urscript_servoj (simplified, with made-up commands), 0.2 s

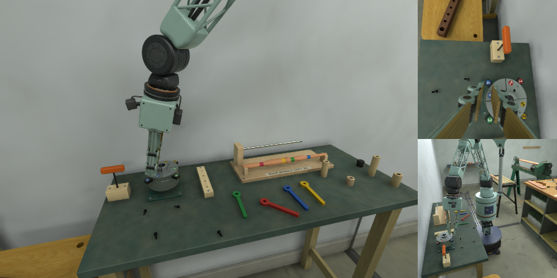R joints 33 35 98 0 30 -24, 773 -484 998, 25 -16 -95, -18 -98 12, 19. Torso joints 75. Base. Camera 699 93 1325, -17 -90 -40, -98 21 -4
servoj([0.5775, 0.6137, 1.7074, -0.0009, 0.5159, -0.4166])
rq_move(228)
set_torso([0.075])
set_base([0.000, 0.000, 0.0000])

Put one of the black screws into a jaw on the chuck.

servoj([0.5599, 0.6056, 1.7564, -0.0041, 0.4399, -0.0921])
